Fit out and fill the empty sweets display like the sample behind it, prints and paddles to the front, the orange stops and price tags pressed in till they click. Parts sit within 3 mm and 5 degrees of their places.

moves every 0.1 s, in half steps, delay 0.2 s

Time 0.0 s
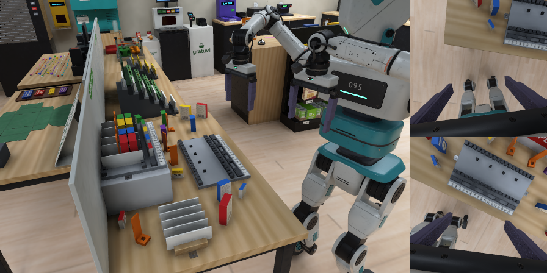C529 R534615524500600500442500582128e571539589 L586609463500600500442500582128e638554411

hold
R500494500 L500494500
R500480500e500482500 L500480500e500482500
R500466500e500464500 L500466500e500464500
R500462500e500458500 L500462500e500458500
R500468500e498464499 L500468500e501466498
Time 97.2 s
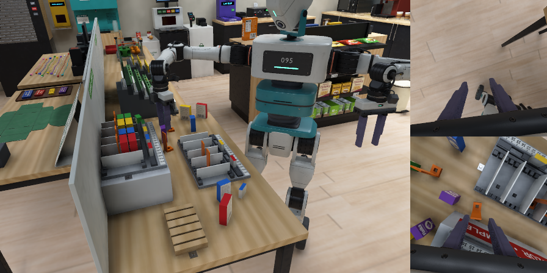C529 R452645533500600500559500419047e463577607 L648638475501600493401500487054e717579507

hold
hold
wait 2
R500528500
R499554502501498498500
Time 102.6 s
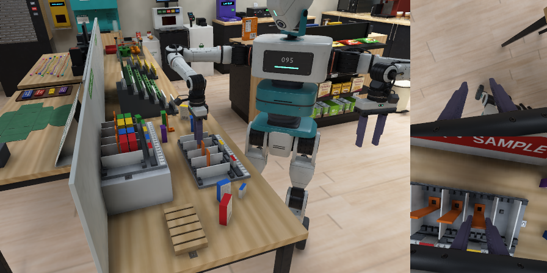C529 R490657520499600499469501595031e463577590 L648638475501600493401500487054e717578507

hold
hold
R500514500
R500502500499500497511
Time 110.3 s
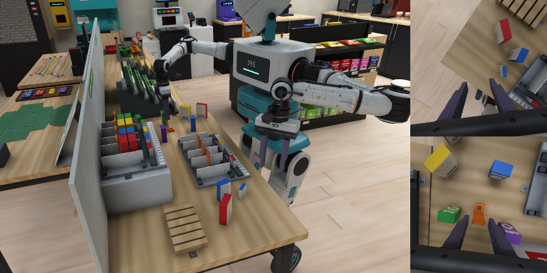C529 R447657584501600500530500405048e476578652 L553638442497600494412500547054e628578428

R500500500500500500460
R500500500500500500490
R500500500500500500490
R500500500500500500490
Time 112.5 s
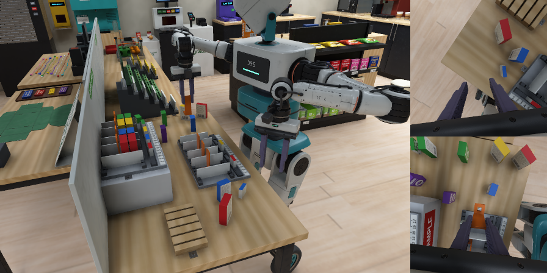C529 R478626561500600500592500540031e467566636 L553638442497600493412500547054e628578428

R515472443500424500500e485478436
R514480440500424500500e486486434
R512504444500424500500e486502439
R510530449500424500500e487514446
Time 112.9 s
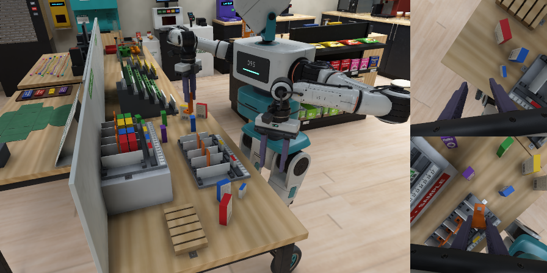C529 R482619548500600500554500584031e463562622 L553638442497600493412500547054e628578428

R508552462498426499500
R505570474498428499500
R502592486500436500500
R501608492500450500500
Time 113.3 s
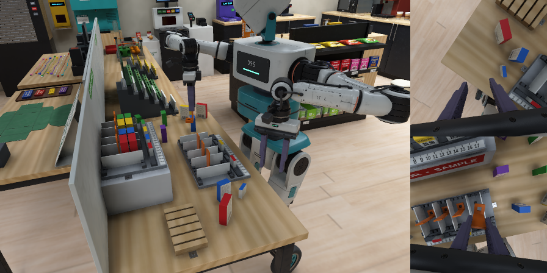C529 R484627539500600500499500600031e460564610 L553638442497600494412500547054e628578428

R502600496498472499500
R501580498
R500544500499500502500e500516496
Re500498500
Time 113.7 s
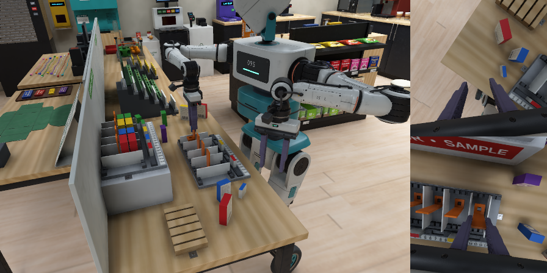C529 R484649537501600500469500595031e459576607 L553638442497600494412500547054e628578428

hold
hold
hold
R500500500
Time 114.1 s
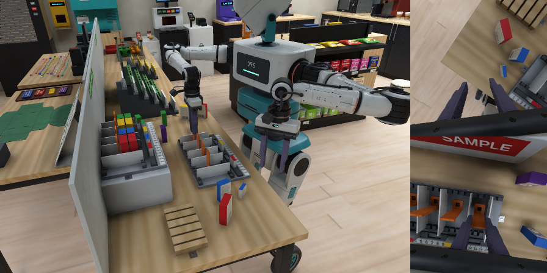C529 R484653537500600500469500595031e459579607 L553638442497600494412500547054e628579428

R500504500
R502508501
R502512501498500499500
R500516500
R500520500
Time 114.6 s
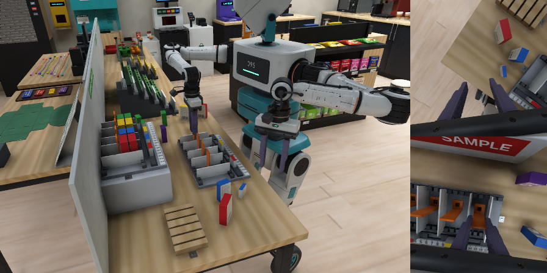C529 R485653537500600500469500595031e459579607 L553638442497600494412500547054e628579428

R500520500
R500520500
R500524500
R500528500
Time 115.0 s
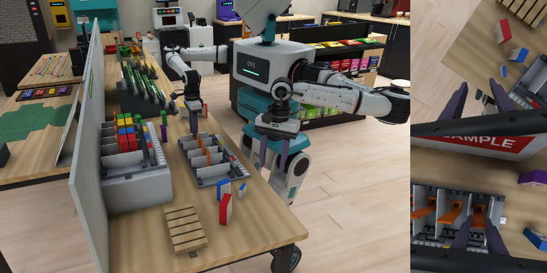C529 R485657537500600499469501595031e459581607 L553638442496600494412500547054e628579428

R499528502
R499528502
hold
hold
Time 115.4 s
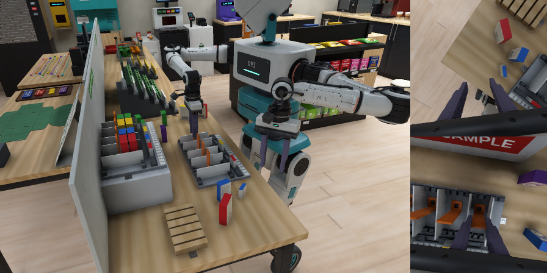C529 R484657537499600500469500595031e459581607 L554638442496600493412500547054e628579428

R502514501
R502504501501500498511
R502502501
R502500501
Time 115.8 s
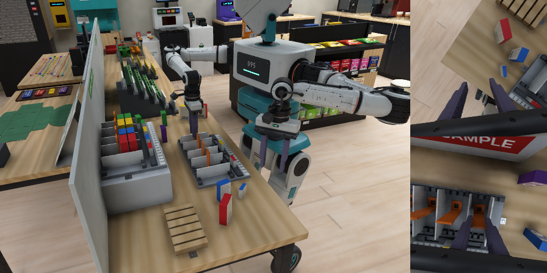C529 R484657537499600500469500595031e458581607 L553639442496600494412500547054e628579428

hold
hold
R500492500
R500480500 L497504503500504500506
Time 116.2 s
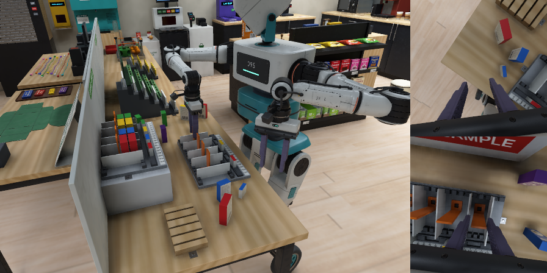C529 R485657537500600500469500595042e459581607 L553638442497600494412500547054e628579428

R500454500 L480518511500522500500
R498434504 L463532519501544498500
R493436515 L461534520503562497500
R486446531 L463532519503574497500
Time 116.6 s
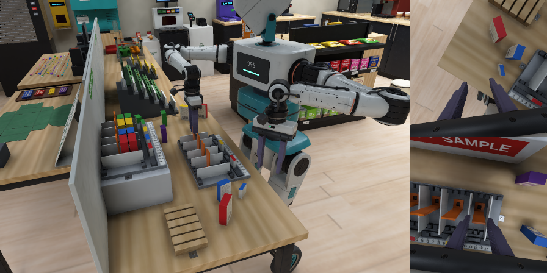C529 R485650537500600500469500595042e459578607 L550641443496600494418500557054e626579427

R474464563 L463530519501578498500
R463484591e522498607 L465530519501580498500
R456494603e534504619 L467530520502580496500
R457498606e546506617 L468530518501580498500e456502496
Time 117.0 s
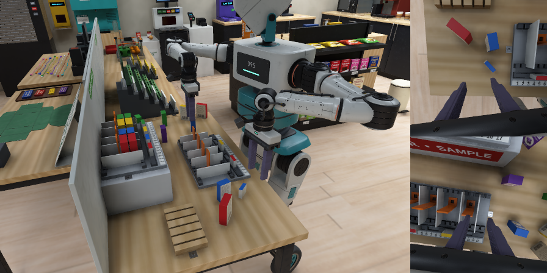C529 R480639547500600500469500595042e460574617 L542648447496600498462500592060e616581424

R457500606 L469534515499578497500
R456500607 L470536513499576497500
R458500604 L475544511499562497500
R461498592 L481544507498544499500
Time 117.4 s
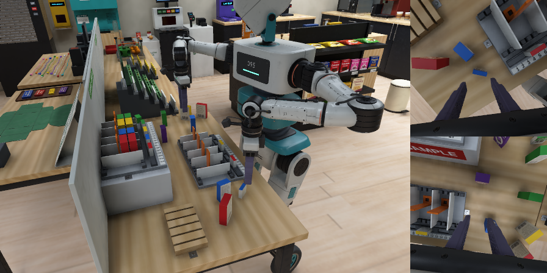C529 R471639571500600499469501595042e470575644 L535655451499600500521500598060e606582423

R477498556 L491528505500524500500
R492500518 L497510501
hold
L500500500
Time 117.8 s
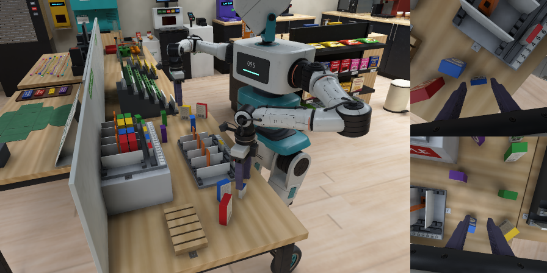C529 R464638587500600499469501595042e483579659 L532663453500600500548500588060e600585423

L500502500
L500520500
L502540501
L502544501
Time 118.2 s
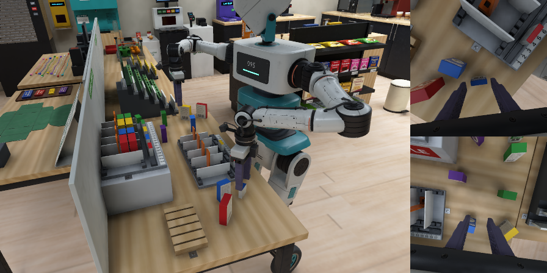C529 R464639587500600500469500595042e483579659 L531664453500600500548500588060e600585423

L499534502500500500460
L499518502500500500460
L500506500499500502460
L501500498499500502460
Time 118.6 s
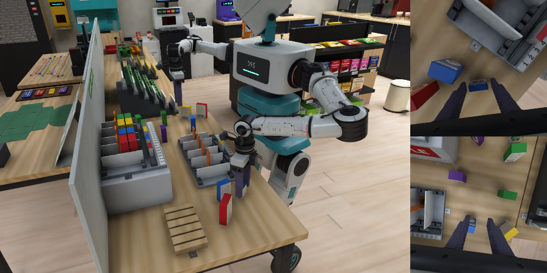C529 R464639587500600500469500595042e483579659 L532672453500600500548500588058e599589423

L503500499500500500490
L500500500500500500490
L499496502500502500490
L499468506500508500500e498484499
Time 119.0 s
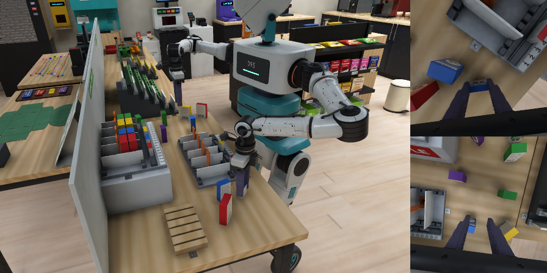C529 R464639587500600500469500595042e483579659 L532672453500600500548500588043e599589423

L498438514500518500500e496474498
L493430530500542500500e483472499
L490438546501564498500
L491452555499572497500
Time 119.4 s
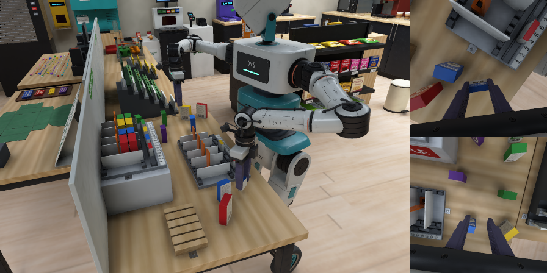C529 R464639587500600500469500595042e483578659 L531663455499600500557500582043e599586423

R500500500 L489466559500574500500
L487478562500576500500
L488484565500574500500
L488488565500574500500e442492511
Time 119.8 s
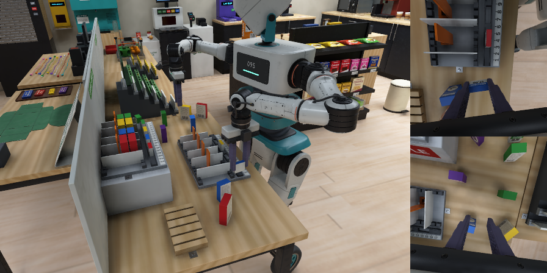C529 R464639587500600500469500595042e483579659 L529653468500600500592500539043e591582423

L486492564502574501500e445490515
L488494567503574499500
L489494568501574498500
L488494567500574500500
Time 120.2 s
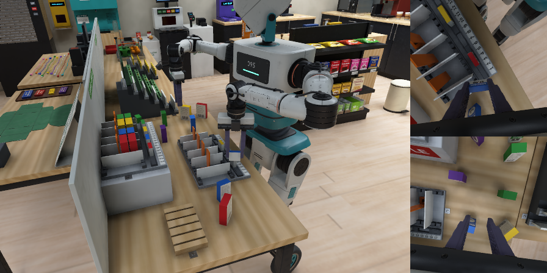C529 R464639587500600500469500595042e483579659 L526651482500600500598500482043e578580426

L486496566502574501500
L488500565502574501500
L488508565502574501500e443500534
L488526567502568501500
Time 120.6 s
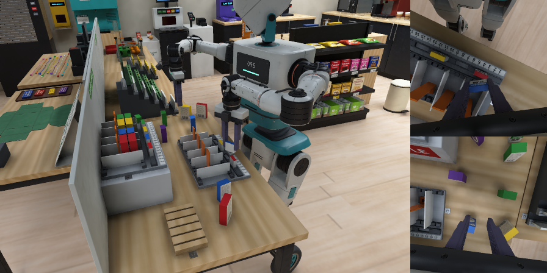C529 R464639587500600500469500595042e483579659 L524650497500600500573500431043e563580432

L486544564500556500500
L493560541500534500500
L497564516502514501500
L501542503
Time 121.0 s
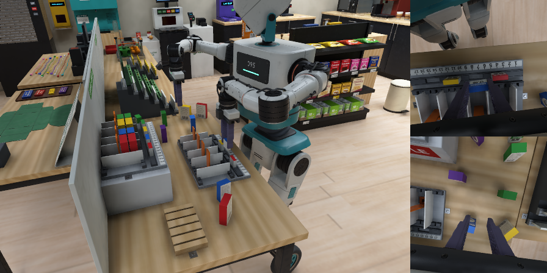C529 R464639587500600500469500595042e483579659 L521657511501600499533499406043e550583441

hold
L500500500
hold
hold
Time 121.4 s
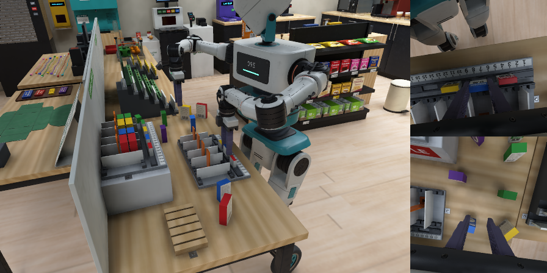C529 R464639587500600500469500595042e483579659 L521665512500600500530500405043e548588442

L502506501
L504512502497500501500
L502516501
L501518498
L501518498
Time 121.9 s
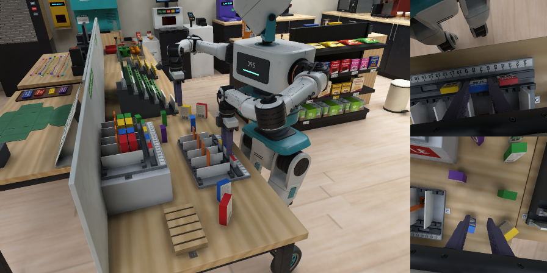C529 R464639587500600500469500595042e483579659 L521666512500600500530500405043e548589443

L500520500
L500524500
L500530500
L500532500
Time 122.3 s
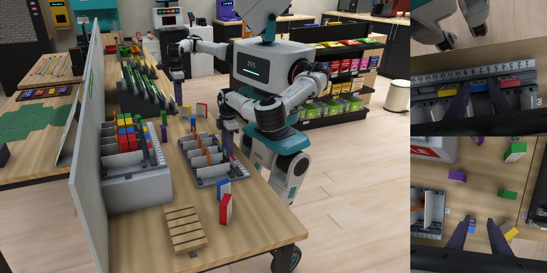C529 R464638587500600500469500595042e483579659 L521668512500600499530499405043e548590443

hold
hold
L500516500
L500504500500498500511
L500500500
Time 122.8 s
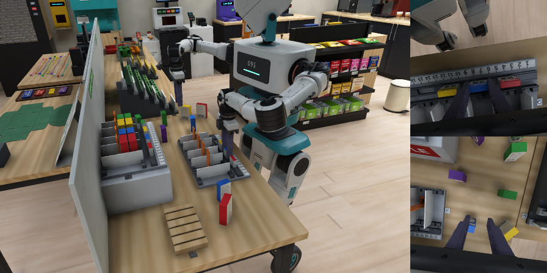C529 R464639587500600500469500595042e483579659 L521669512500600499530499405043e548591443

hold
hold
hold
hold
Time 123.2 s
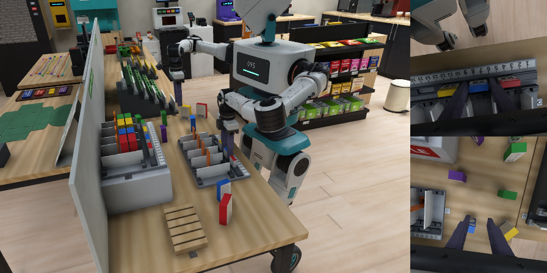C529 R464639587500600500469500595042e483579659 L521669512500600499531500405054e548591443

L500498500
L500492500
R494502499500502500518 L500480500
R462508501500516500500 L501456498
R429512501500534500500 L504438491
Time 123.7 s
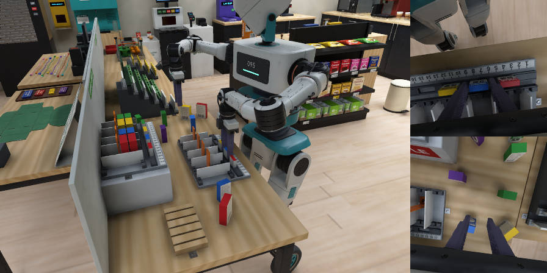C529 R464639587500600500470500595042e483579659 L521667512500600499531499405054e548590443

R423514500500554500500 L516438464
R430514499500568500500 L531448431e568462445
R437510498499576502500 L544460408e599468437
R441510500499578502500 L549470395e623480437
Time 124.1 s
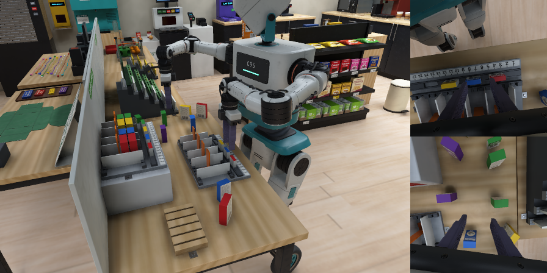C529 R450641587501600500501500600060e480579656 L524655506499600499531499405054e552584439

R443512501501576503500e485498480 L551476391e637490443
R443512501502576501500 L552476390e643488461
R441508500499576502500 L552476390
R443510501499576502500 L552476390
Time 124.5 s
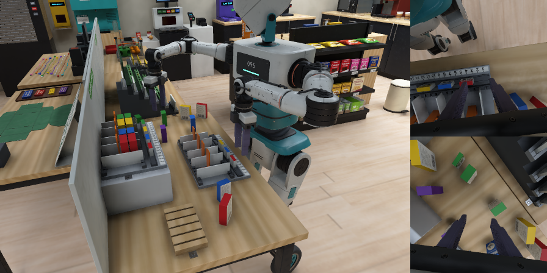C529 R437644587500600500557500582060e476579652 L535648483499600500531500405054e578579426

R443510501499578502500 L550474389
R445512501500578500500e482494472 L550476389
R443510501502576501500 L548478392
R443510501501576503500 L545480404
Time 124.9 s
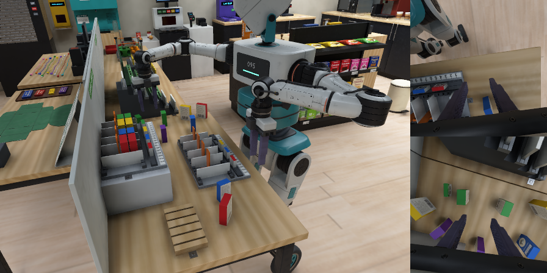C529 R424646587500600500593500536060e472579646 L546642459499600500531500405054e610578423

R443512501499576502500 L528488442
R443512501499576502500 L509496480
R443516501502578501500
R443518501502578501500
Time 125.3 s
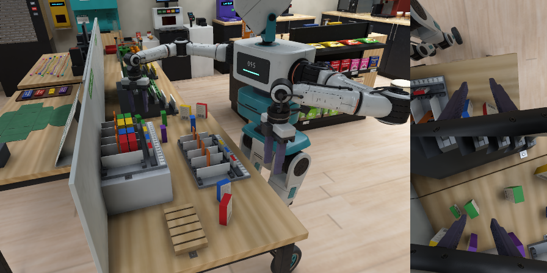C529 R411648587500600500598499478060e467579639 L554639442499600500531500405054e628579428

R443526501499576502500
R443538501499572502500
R454552499501554503500
R470558499501532503500
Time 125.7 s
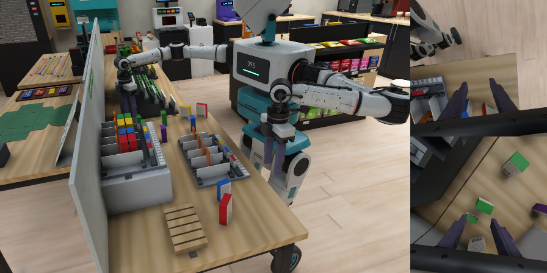C529 R398653587501600500568499427060e463581628 L554639442500600499531499405054e627579428

R484538502501514503500
R496512500
R500500500
hold
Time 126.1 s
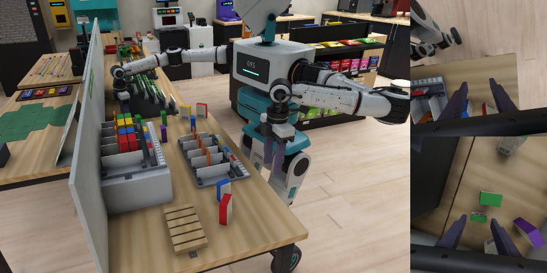C529 R393663587500600500551500414060e460586619 L554639442500600499531499405054e627579428

R500504500
R497522501
R497542501
R498544499
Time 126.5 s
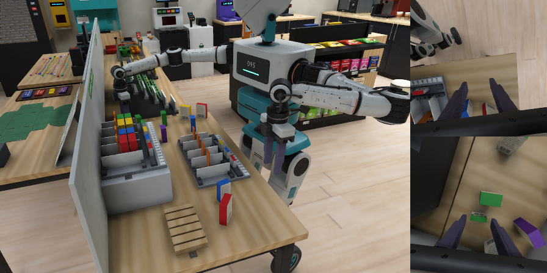C529 R393664587500600500551500414060e460586619 L554639442500600499531499405054e627579428

R501534498498500499460
R500518500498500499460
R500506500500500500460
R500500500502500501460
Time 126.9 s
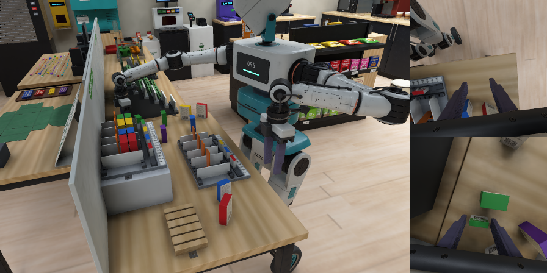C529 R393672587500600500551499414060e460590617 L554639442500600499531499405054e627579428

R500500500500500500490
R500500500500500500490
R500500500500500500490
hold
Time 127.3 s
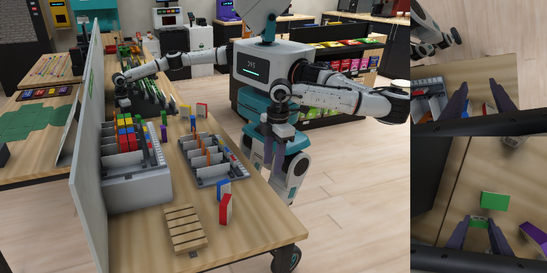C529 R392672587500600500551500414043e460590616 L554639442500600499531499405054e627579428

R500494500
R504466500
R511434496
R532410488500502500500e506448545
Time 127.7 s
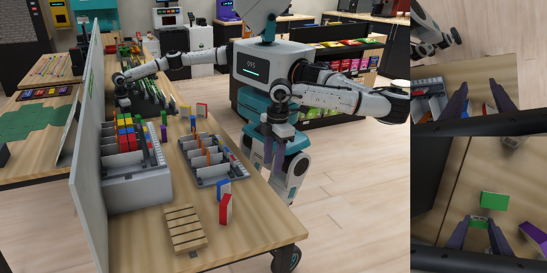C529 R393671587500600500551500414043e460590617 L554639442500600499531499405054e627579428

R557402480e515450559
R585416472499504497500e519466561
R601436465499506497500e521476556
R612458461501508498500e521484547
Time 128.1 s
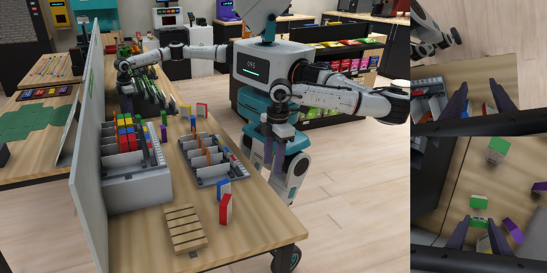C529 R402652584499600500550500413043e462581627 L554639442500600499531499405054e627579428

R617472459501508498500e519488537
R620482458499506497500
R620488458500506496500
R621488456500508496500
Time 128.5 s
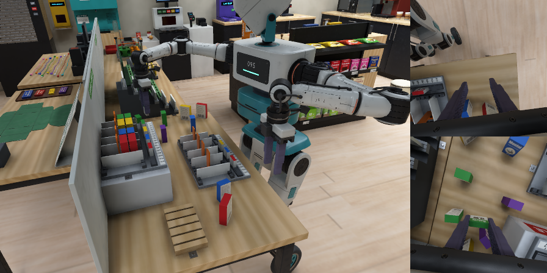C529 R426643575498600500545501411043e467576638 L554639442500600499531499405054e627579428

R621488456499508497500
R621490456499506497500 L500500500
R621490456499506497500
R622490454499506497500e482482457
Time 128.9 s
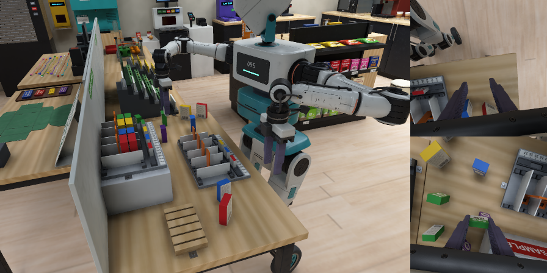C529 R453640566499600500540500409043e468576640 L554639442500600499531499405054e627579428

R622490454499506497500
R621496456501508498500
R621504456501508498500
R619522455499506497500
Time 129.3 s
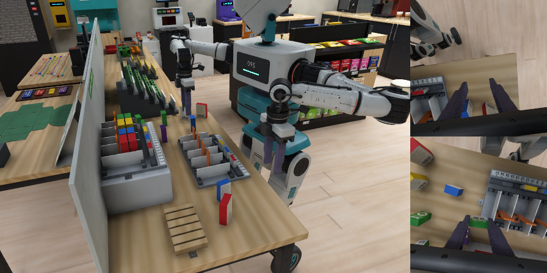C529 R479638556499600500536500407043e465572632 L554639442500600499531499405054e627579428

R613544459499504497500
R589574468499504497500e488526400
R563596476e493548422
R535596485e497556453
